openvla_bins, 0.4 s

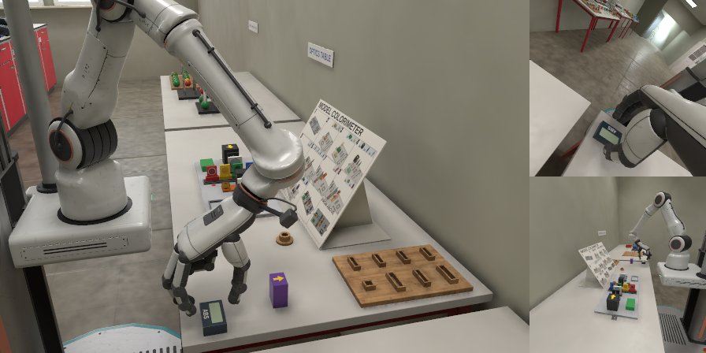R -98 226 823, 1 91 41, -97 10 -22, 60, tips 22 26 177, 33 107 178, 9 107 178, -14 57 94, -30 55 85. Base. Camera 592, -1 -92 -40

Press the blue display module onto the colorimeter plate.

128 129 129 128 129 128 112 128 128 128 128 128 128 128 128 128 128 128 128 128 128 128 128 128 128
